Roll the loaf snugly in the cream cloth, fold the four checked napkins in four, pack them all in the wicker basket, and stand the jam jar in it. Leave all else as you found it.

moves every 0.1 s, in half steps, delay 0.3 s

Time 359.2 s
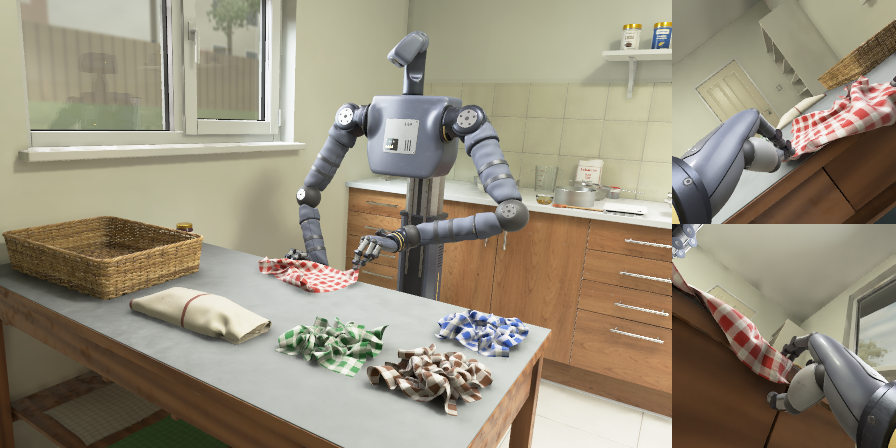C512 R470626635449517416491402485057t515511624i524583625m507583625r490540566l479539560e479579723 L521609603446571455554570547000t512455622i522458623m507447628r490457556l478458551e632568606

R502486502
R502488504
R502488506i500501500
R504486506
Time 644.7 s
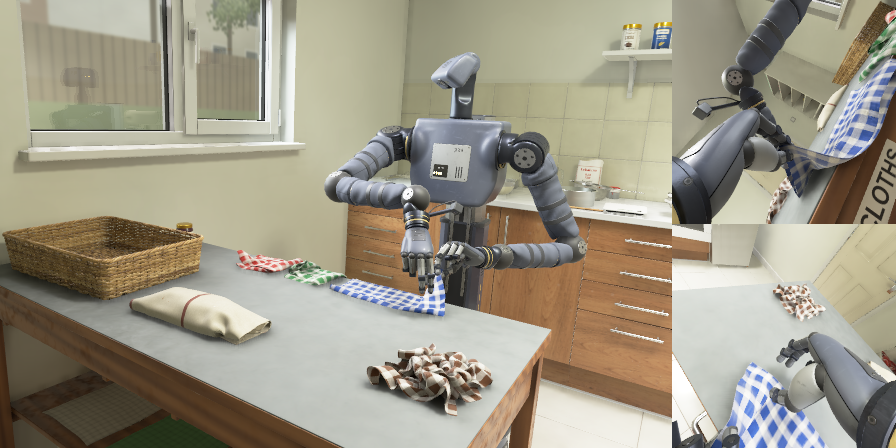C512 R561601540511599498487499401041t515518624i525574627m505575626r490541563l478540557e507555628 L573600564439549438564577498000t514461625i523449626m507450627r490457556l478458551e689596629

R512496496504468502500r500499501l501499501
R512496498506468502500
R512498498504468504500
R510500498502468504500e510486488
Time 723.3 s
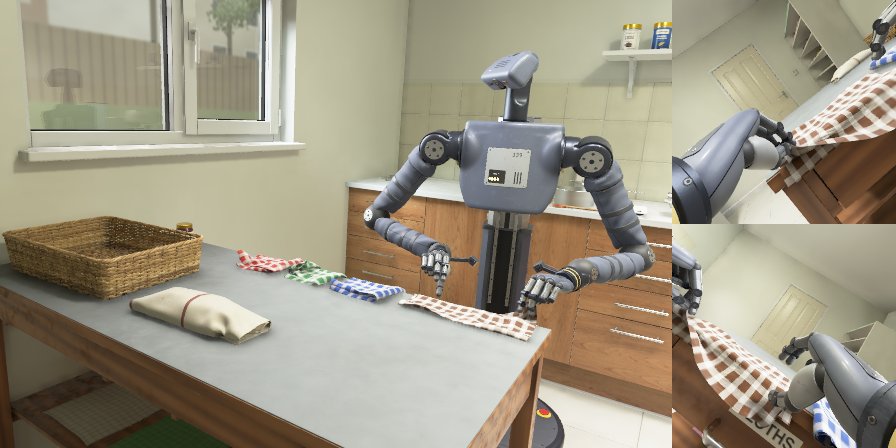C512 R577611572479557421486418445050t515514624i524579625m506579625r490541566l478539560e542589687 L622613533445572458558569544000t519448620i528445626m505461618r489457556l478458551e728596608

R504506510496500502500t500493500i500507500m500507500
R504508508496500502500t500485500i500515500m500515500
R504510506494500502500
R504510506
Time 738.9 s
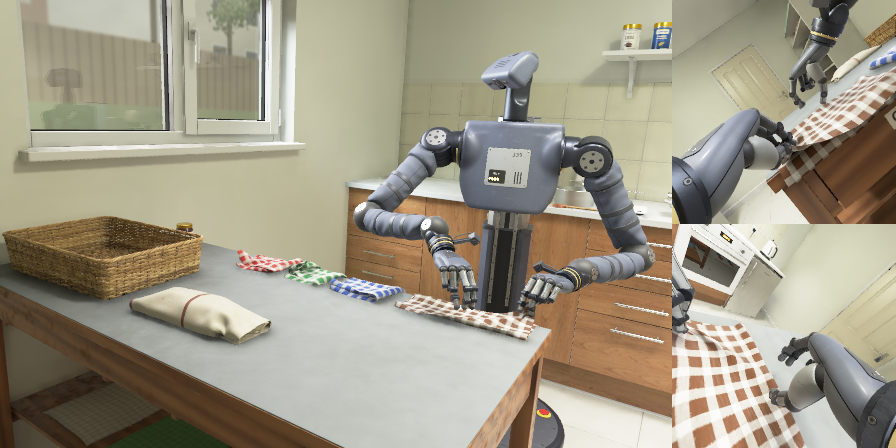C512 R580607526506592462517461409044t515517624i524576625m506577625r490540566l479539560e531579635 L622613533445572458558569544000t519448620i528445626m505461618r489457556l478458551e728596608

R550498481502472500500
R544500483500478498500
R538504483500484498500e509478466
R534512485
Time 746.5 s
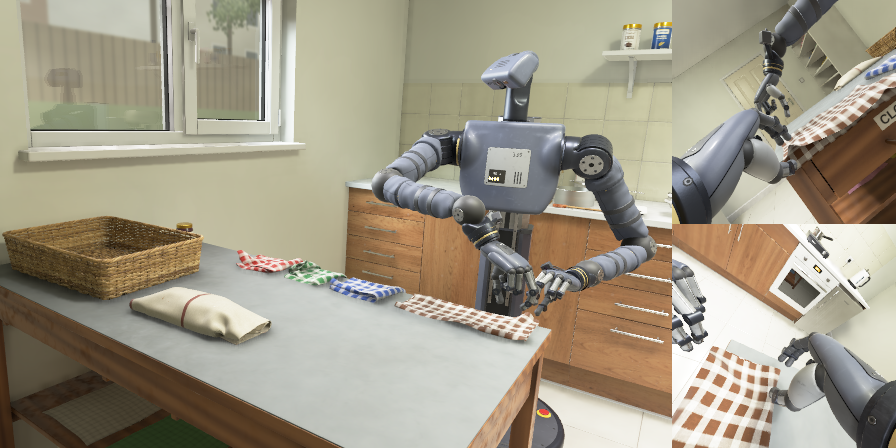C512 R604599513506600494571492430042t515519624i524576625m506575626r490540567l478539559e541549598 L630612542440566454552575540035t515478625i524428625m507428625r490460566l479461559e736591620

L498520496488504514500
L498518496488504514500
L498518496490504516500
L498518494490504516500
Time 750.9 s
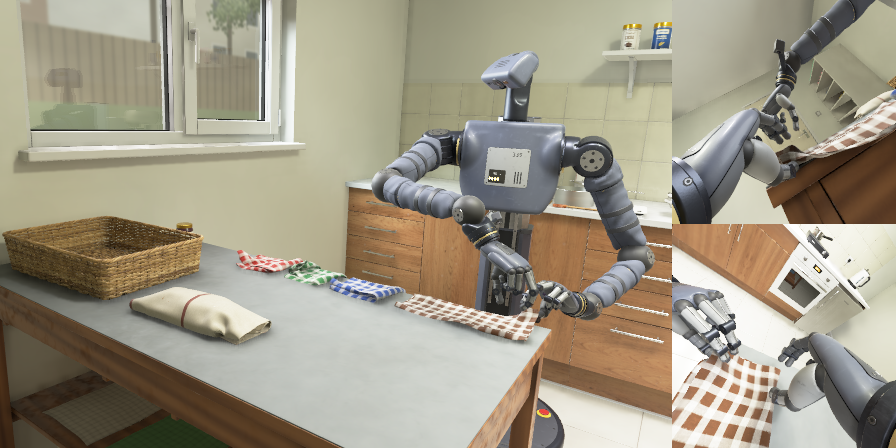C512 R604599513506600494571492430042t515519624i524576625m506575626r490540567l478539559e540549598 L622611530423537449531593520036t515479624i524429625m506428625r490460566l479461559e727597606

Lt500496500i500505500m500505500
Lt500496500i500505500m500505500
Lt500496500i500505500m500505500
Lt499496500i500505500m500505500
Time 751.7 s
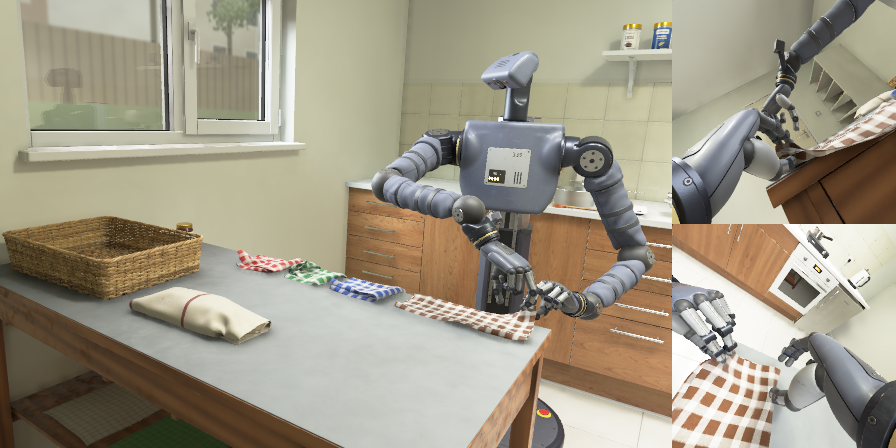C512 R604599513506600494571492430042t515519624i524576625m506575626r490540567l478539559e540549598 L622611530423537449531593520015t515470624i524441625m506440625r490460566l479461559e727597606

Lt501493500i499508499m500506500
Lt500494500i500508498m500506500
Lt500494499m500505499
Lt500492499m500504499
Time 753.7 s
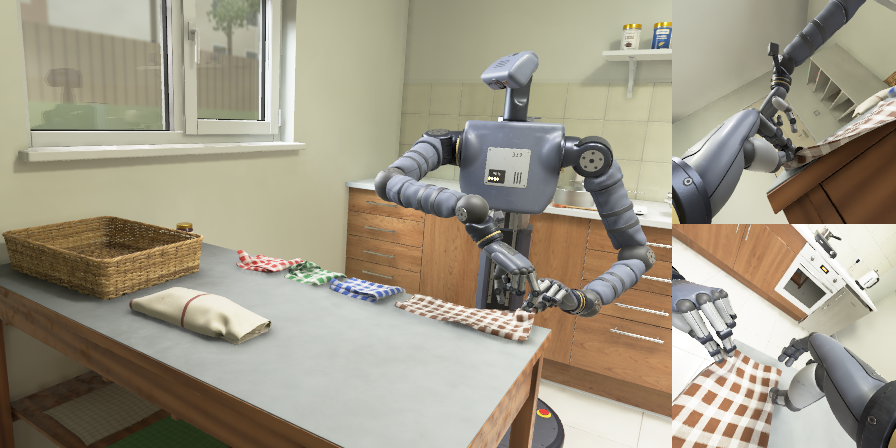C512 R605599513504600497574495433042t515519624i524576625m506575626r490540567l478539559e542548596 L621610531424538448534592518000t514461625i524455624m506450627r491459557l479459552e727596606

R514508500506486512500 L480476512486500480500r500498499
R512510500506488510500 L480476512486500478500
R512508500506490510500 L480476512483500476500
R512508500504490508500 L480478512484500478500
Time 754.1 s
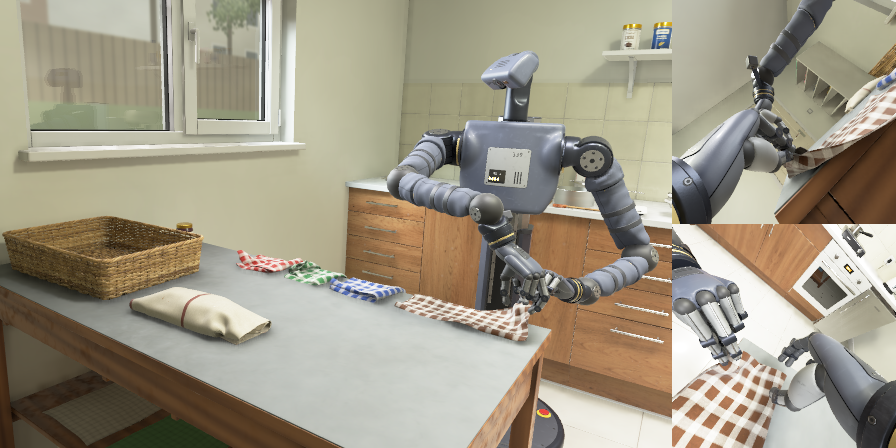C512 R609601512494600504582508443042t515519624i524576625m506575626r490540567l478539559e550546591 L618605532430544444547588509000t514460625i524455624m506449627r490458556l478458551e729595605

R510506500504492506500 L484484510488500484500
R506504500502496504500 L490490506494500490500
R504502500 L496494502
R500502500500500502500 L500498502498500498500
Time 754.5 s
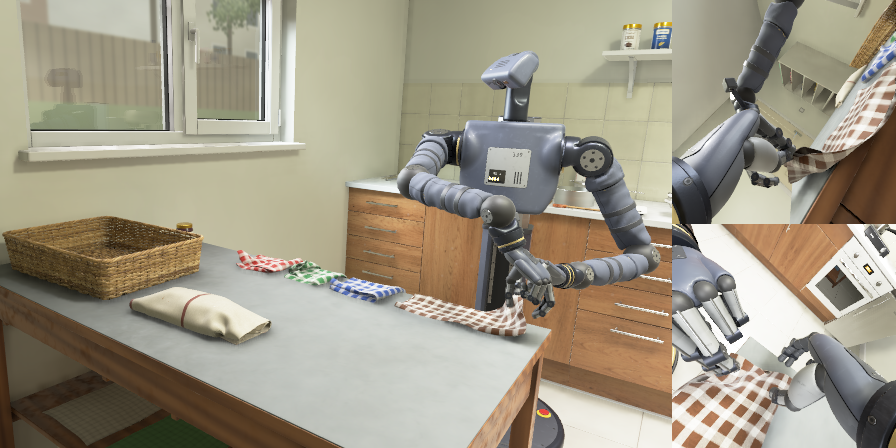C512 R611603512487599508585515450042t515519624i524576625m506575626r490540567l478539559e557545587 L615601534437548439561579500000t514460625i524455624m506449627r490457556l478458551e729595603

L500500500
hold
hold
hold
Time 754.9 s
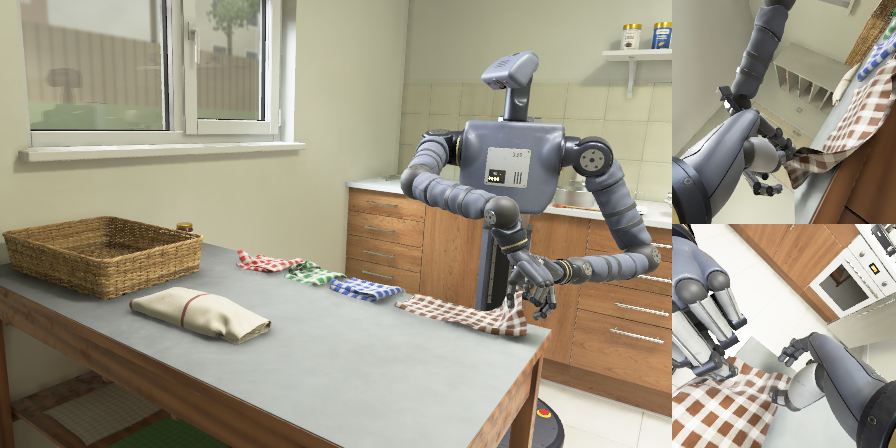C512 R612603512485599508586517451042t515519624i524576625m506575626r490540567l478539559e559544586 L614600535439549438563577498000t514460625i524455624m506449627r490457556l478458551e729595602

R500502498
R500508492
R500514488
R498518486
R498518486
R498518490
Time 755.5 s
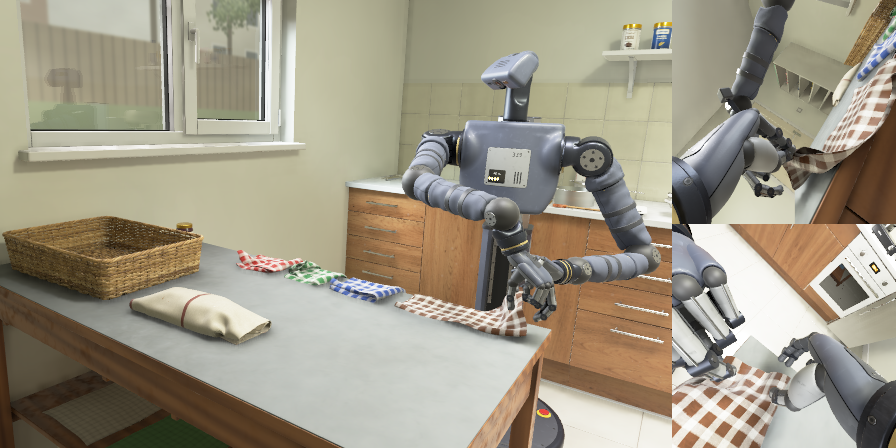C512 R612604511485598508586517451042t515519624i524576625m506575626r490540567l478539559e560545586 L614600535439549438564577498000t514460625i524455624m506449627r490457556l478458551e728595602

R500520496
R500520498
R500518500
R500518500500500500500
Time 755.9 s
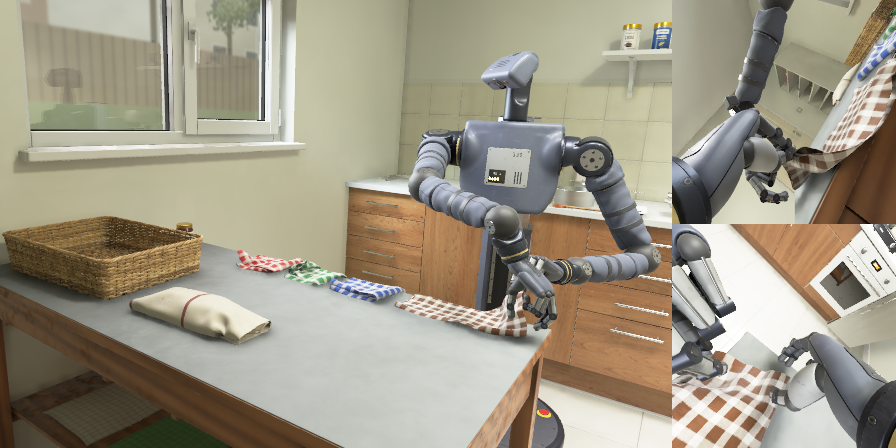C512 R611608509485598508586517451042t515519624i524576625m506575626r490540567l478539559e564546585 L614600535439549438564577498000t514460625i524455624m506449627r490457556l478458551e728595602

R498516500
R500512500
hold
hold
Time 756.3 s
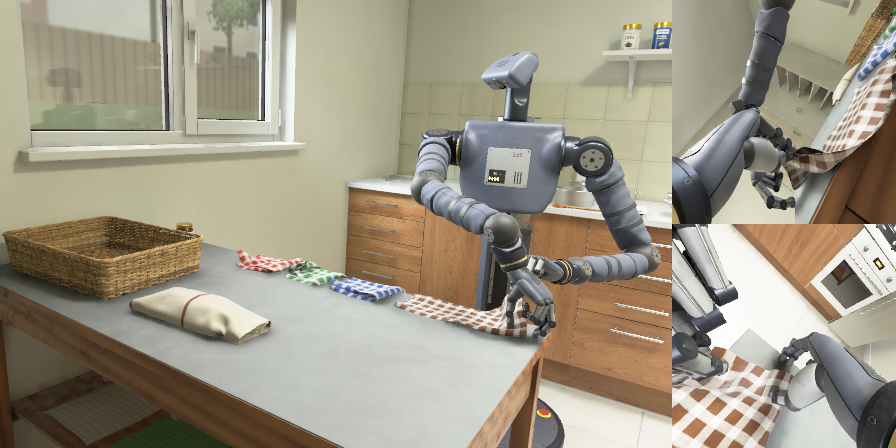C512 R611612509485598509586517451042t515519624i524576625m506575626r490540567l478539559e566548585 L614600535439549438564577498000t514460625i524455624m506449627r490457556l478458551e728595602

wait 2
R498500500t500501500i500499500m500498500
R496500502t500505500i500496500m500495500
R496500504m500495500
R496500504t500504500i500496500m500494500
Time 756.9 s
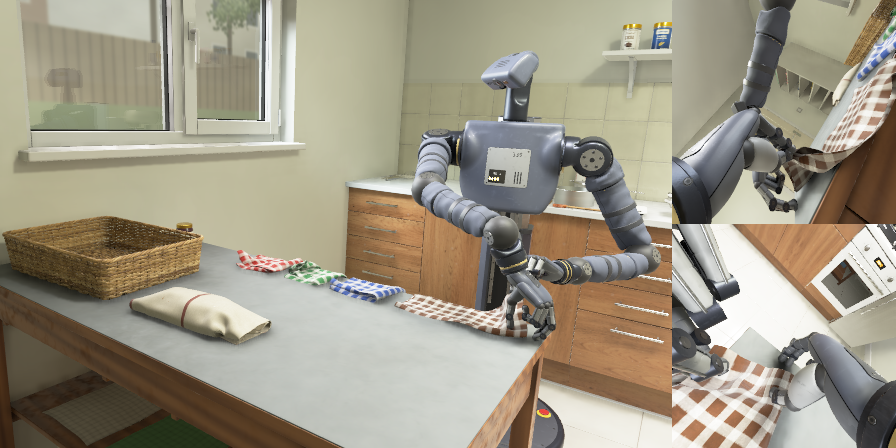C512 R611614509485598509586517451042t515519624i524576625m506575626r490540567l478539559e567549586 L614600535439549438563577498000t514460625i524455624m506449627r490457556l478458551e728595602

R496500504t500503500i500496500m500494500
Rt500503500i500496500m500494500
R498500504t500503500i500496500m500494500
R496498504t500504500i500496500m500494500
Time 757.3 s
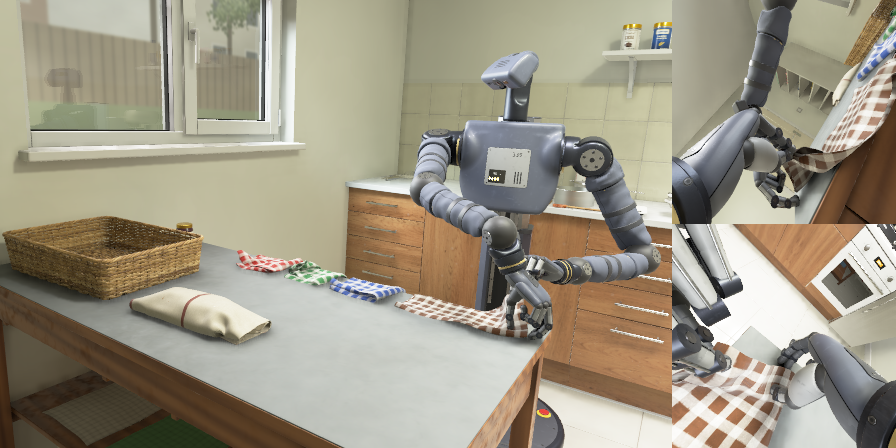C512 R610614509485598509586517451032t515523624i524571625m506570626r490540567l478539559e566549586 L614600535439549438563577498000t514460625i524455624m506449627r490457556l478458551e728595602

R496498504t500504500i500496500m500494499
R496498502t500504500i500496500m500494499
R496500502t500504500i500496500m500495500
R496500504t500504500i500496500m500496500
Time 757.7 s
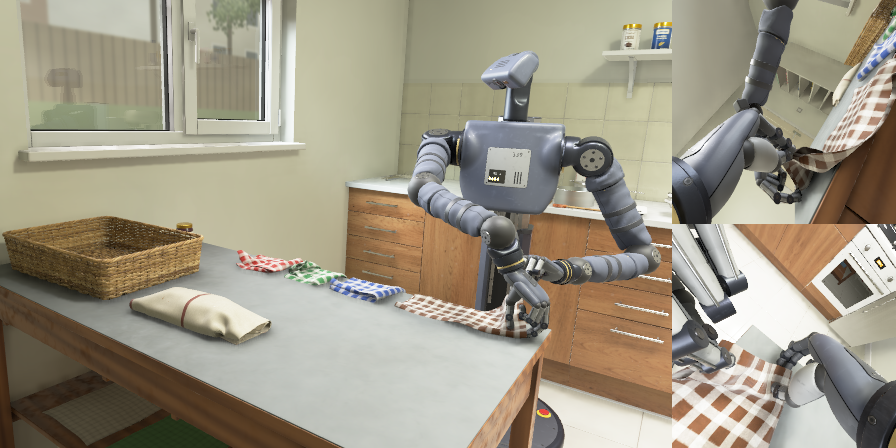C512 R610614510485598508586517451024t515526624i524567625m506563626r490540567l478539559e564549586 L614600535439549438563577498000t514460625i524455624m506449627r490457556l478458551e728595602

Rt500504500i500496500m500495500
Rt500504500i500496500m500495500
Rt500504500i500496500m500495500
Rt500505500i500495500m500495500
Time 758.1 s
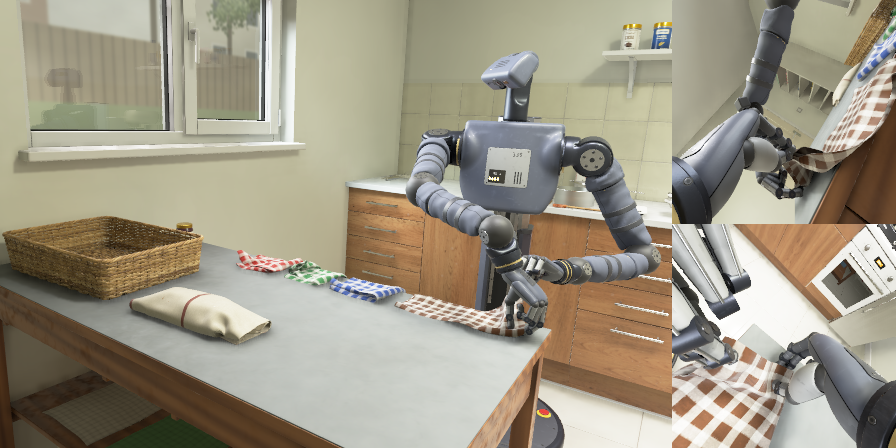C512 R609614511485598509586517451012t515531624i524561625m506555625r490540567l478539559e563550587 L614600535439549438563577498000t514460625i524455624m506449627r490457556l478458551e728595602

Rt500505500i500495500m500495500
Rt499505500i500495500
Rt499506500i500495500
Rt499508499i500495499
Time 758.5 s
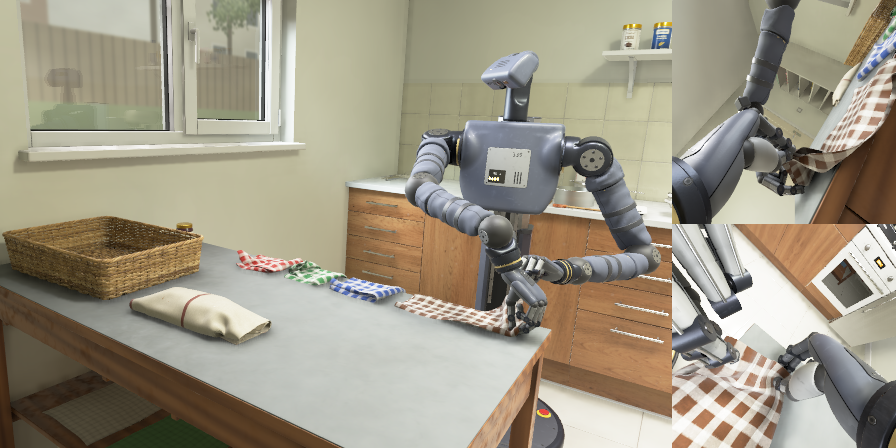C512 R609614511485598509586517451002t516536624i524556625m507550626r490540567l478539559e563550587 L614600535439549438563577498000t514460625i524455624m506449627r490457556l478458551e728595602

Rt499505499i500495499
Rt501519493i497492497m498490494r500500498l501500499
Rt503533484i495485493m497483489r500500497l501500497
R496494502500502498500t505543476i493480490m497478485r500500497 L500500502
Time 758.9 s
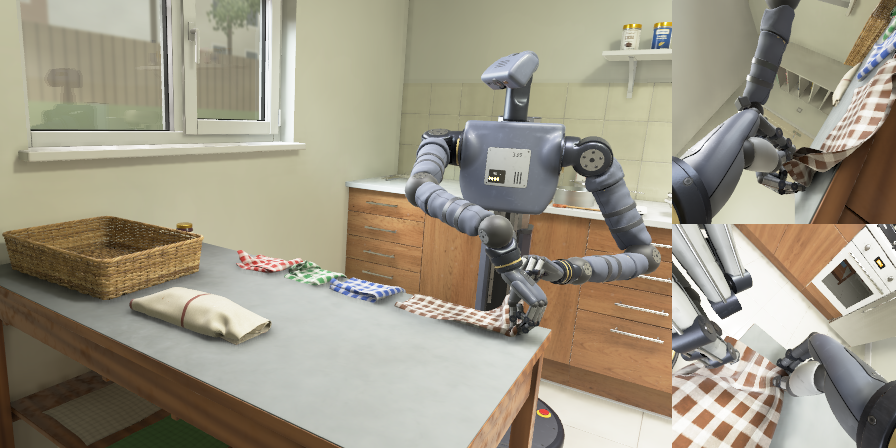C512 R609614511485598509586517451000t516537626i524552626m507550627r490540567l478539559e563550587 L614600535439549438564577498000t514460625i524455624m506449627r490457556l478458551e728595602

R490488504r500500497l501500497 L498498502500500498500
R484480506498504496500i493482491m497479486r500500497e468490507 L498498504498500496500
R480476508496506494500r500500497l501501498 L498498504
R478474508496506494500i493481490r500500497l500500498 L498498504498500496500
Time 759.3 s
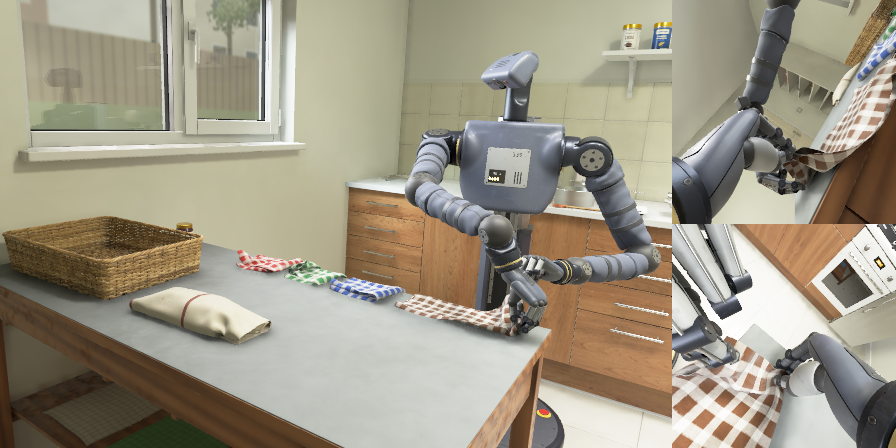C512 R609613511485599509586517451000t516539625i525550626m506549627r490540564l479539557e562550587 L614600535439549438563577498000t514460625i524455624m506449627r490457556l478458551e728595602

R480474508498506494500r500500497l500500498 L498496504496500496500
R478472510498508494500l500500498 L496494506494500492500
R476470515496508494500r500501498l500501498 L492492510492500490500
R472470517496508494500 L486488514490500486500
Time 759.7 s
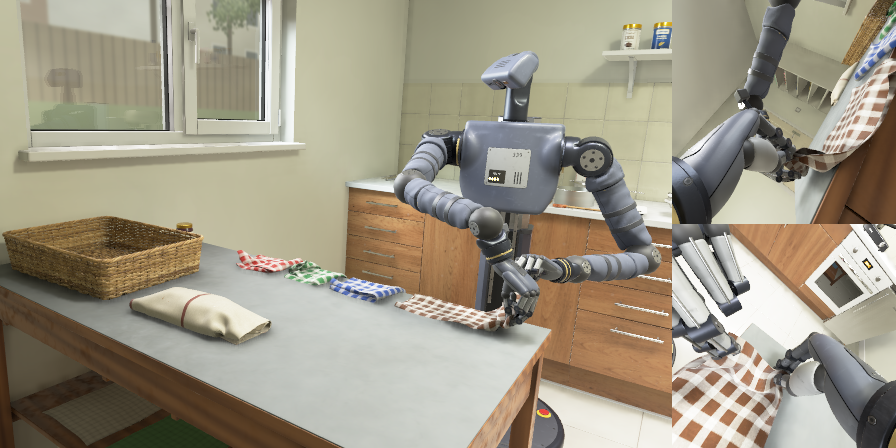C512 R605609512489599507584513448000t516540625i524551626m506549627r490540560l479540554e554548590 L613600535440550437565576497000t514460625i524455624m506449627r490457556l478458551e729595602

R468468519496510492500r500501498l500501499 L480484516488500482500
R468468519494510492500r499501499l500501499 L480482518488500480500
R470468519494508492500 L480482518488500480500
R470470519496508492500r500501499e457488531 L478482520486500480500
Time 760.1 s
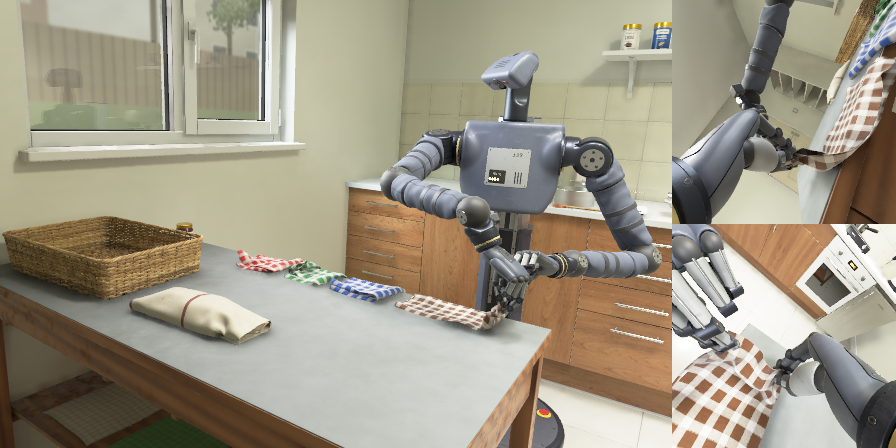C512 R600602515494600505582508443000t516540625i525551626m506549627r490541558l479540552e545547594 L612598537444550434571570493000t514460625i523455624m506449627r490457556l478458551e728595601

R470472521496508492500r500502499 L474478521486502478500
R468474521496508494500 L472478521485502476500
R468476521494506494500 L470478521483500476500
R468476521494506492500 L468478523481500476500
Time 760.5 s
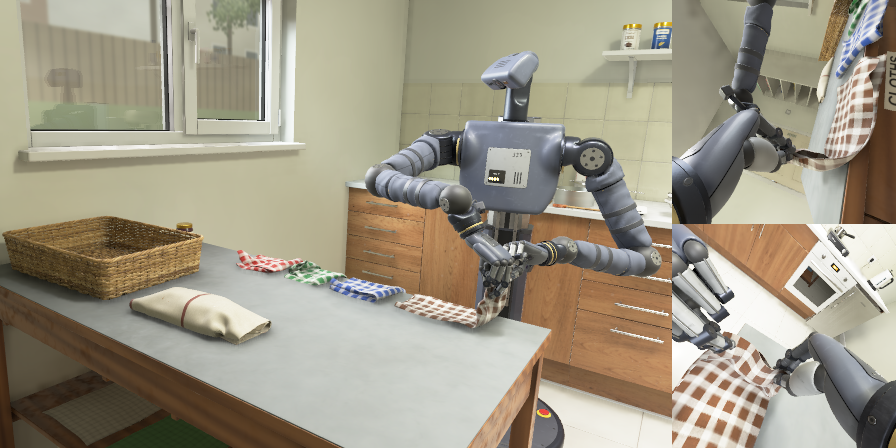C512 R594595519500600500578500437000t516540625i525551626m506549627r490541557l478541551e535545601 L608594541452551429580558487000t514459624i523455624m506449627r490457556l478458551e725596597

R468478523494506492500 L468478523483500474500
R468478523494506492500 L468476523483500474500
R470478521494504492500 L468478523483500476500
R470488521494504494500 L470488523483502476500
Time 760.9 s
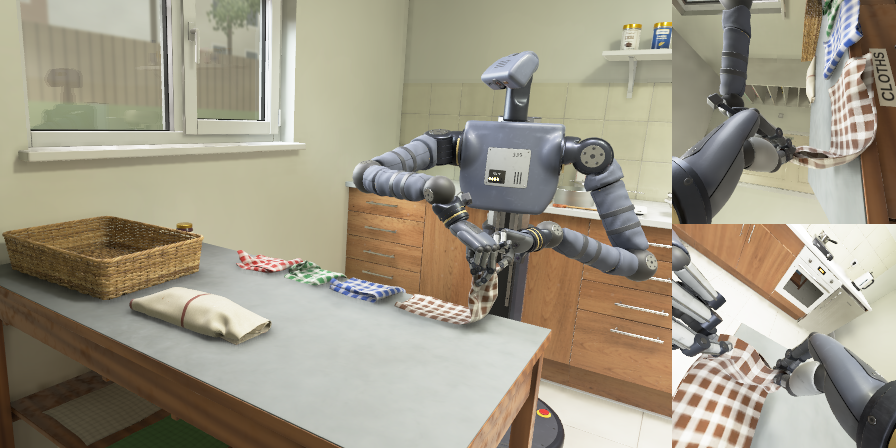C512 R587590523505600496574494433000t516540625i524551626m506549627r490543556l478541551e526544608 L602589545460550423589541480000t514459624i523455624m506449627r490457556l478458551e718597590

R470500521494504494500 L470500523483502476500
R470514521492504492500 L470516521486500478500
R470526521492504490500 L470526521486500478500
R470532523492504490500 L470532521486500478500
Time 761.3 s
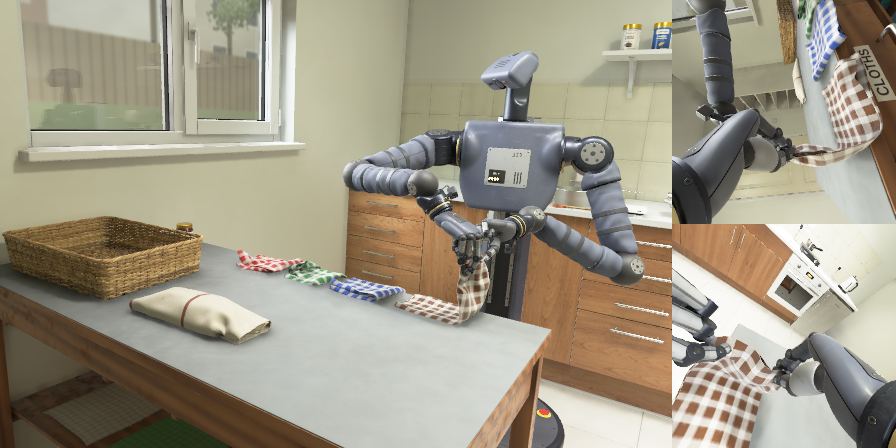C512 R581586528510599491571487431000t516540625i524551626m506549627r490543556l478541551e520545617 L595585550469546417595521476000t514459624i523455624m506449628r490457556l478458551e706599584

R470530521490504490500e483518546 L470532521486500480500
R470530521490504490500 L470532521488500480500
R470532521492504490500 L470530521488500480500
R470532523492504492500 L470530521486500480500
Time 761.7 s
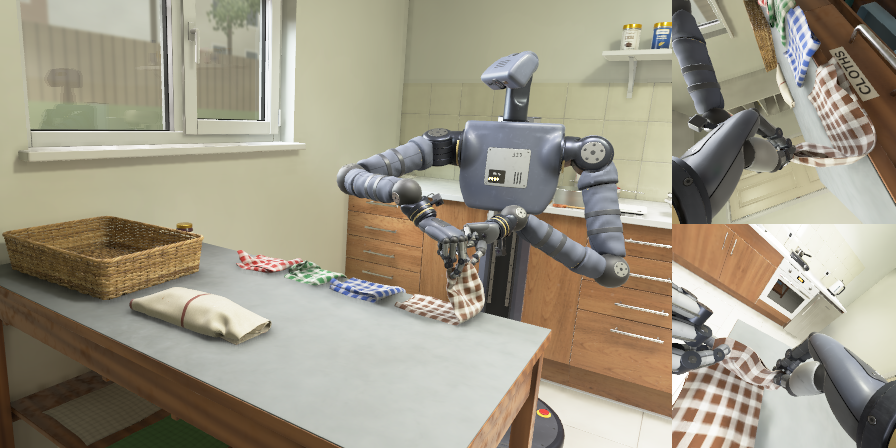C512 R575589531515598485568479430000t516540625i524551626m506549627r490543556l478541551e516549627 L590589554475541412597504475000t513459624i523455624m506449628r490457556l478458551e696601584

R470530521490504492500 L472532521486500478500
R472530521490504492500 L472532521488502480500
R474528521490504490500 L472530521488502482500
R474526519490504490500 L474526519488500482500
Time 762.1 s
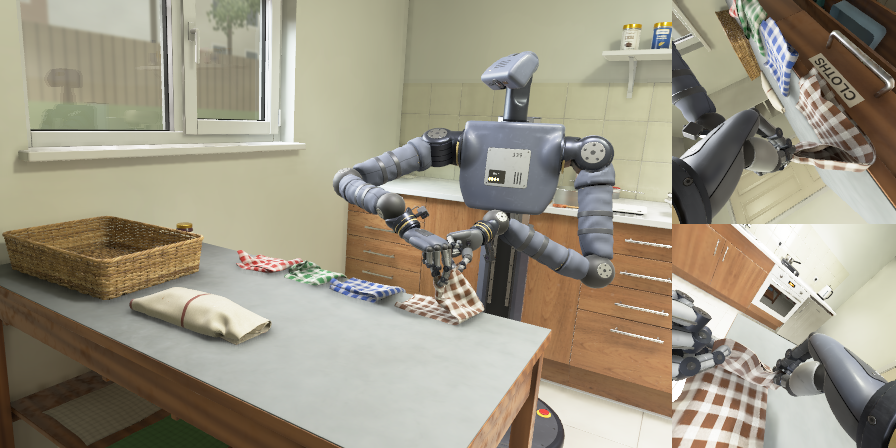C512 R568597536521595477564468430000t516540625i524551625m506549626r490543556l478541551e513554637 L583596559482534408596485476000t513459624i523455624m506449628r490457556l478458551e687602587

R474526519492504492500 L476524519488500482500
R474526519492504492500 L476524517490500482500
R476524517490506492500 L476524517490500484500
R480520514492504494500 L480520514492500488500
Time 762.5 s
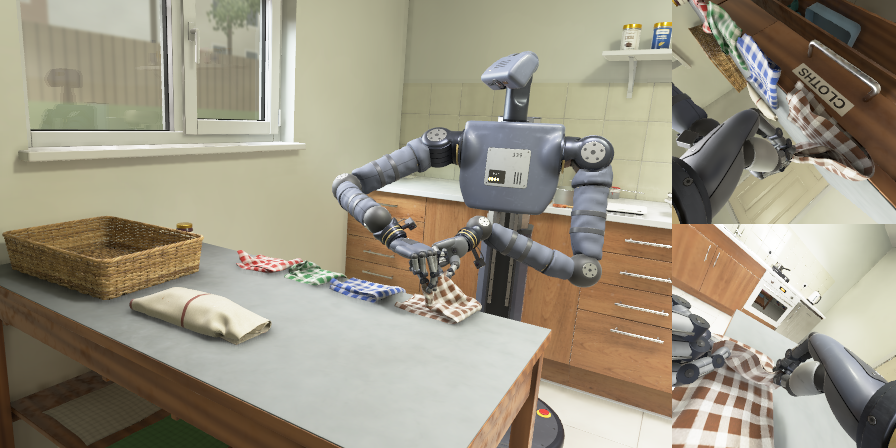C512 R563602540526592470560460431000t516539625i524550625m506549626r490543556l478541551e513559646 L578602562486528405593471477000t513459624i523455624m506449628r490457556l478458551e680602589

R486514510496502496500 L486516510494500490500
R494506506498502498500
hold
hold
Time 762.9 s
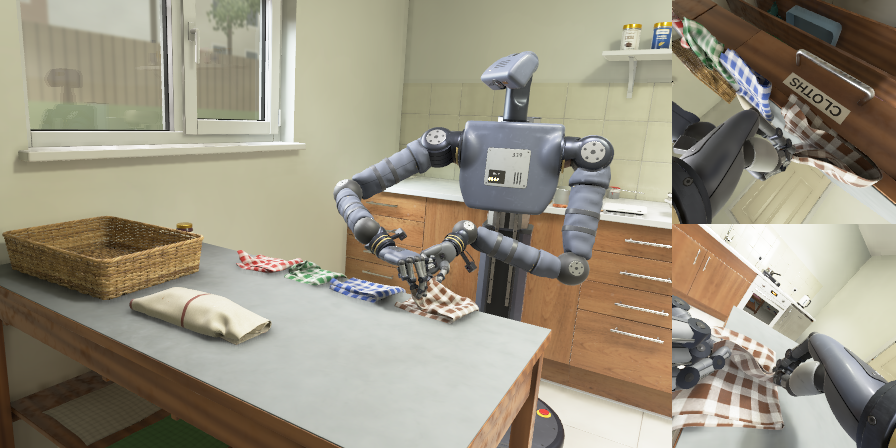C512 R558608544530587462554451432000t516539625i524550625m506549626r490543556l478541551e514565653 L572607566489521403588457481000t513459624i523455624m506448628r490457556l478458551e673602592

hold
hold
hold
R502500498
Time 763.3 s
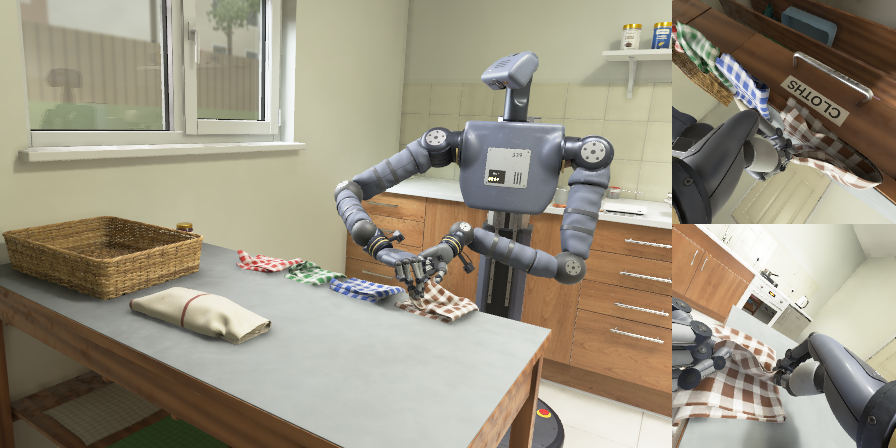C512 R557609544531587461553450432000t516539625i524550625m506549626r490543556l478541551e515565655 L572608567490520403587455482000t513459624i523455624m506448628r490457556l478458551e672602592

hold
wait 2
R498502502498500498500 L496502504498500498500
R492504506 L492504506
R486506510496500498500 L488506508498500496500e486494498
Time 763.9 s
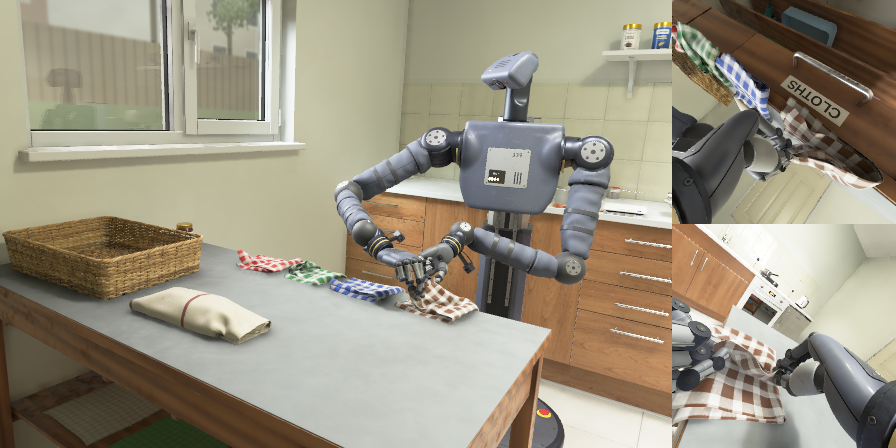C512 R557609544531587461553450432000t516539625i524550625m506549626r490543556l478541551e515565654 L572608567490520403587455482000t513459624i523455624m506448628r490457556l478458551e672602592

R482508512494502496500 L484508510496500496500e480492492
R482510512494502496500 L482510510496500496500e478490490
R482508512496500496500 L484508510496500494500e478490490
R486506508496500498500 L488506508e480490488
